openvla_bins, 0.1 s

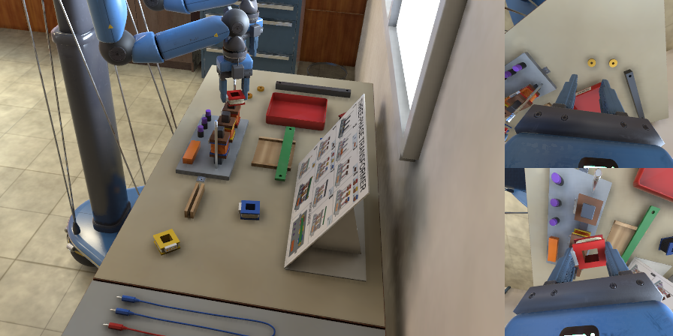R -55 -216 1455, -4 79 61, 96 -14 25, 55. L -18 -397 1698, -4 79 61, 74 -39 56, 42. Base. Camera 1672, 4 -79 -61

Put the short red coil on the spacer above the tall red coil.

127 127 130 128 130 130 123 128 128 128 128 128 128 115 128 128 128
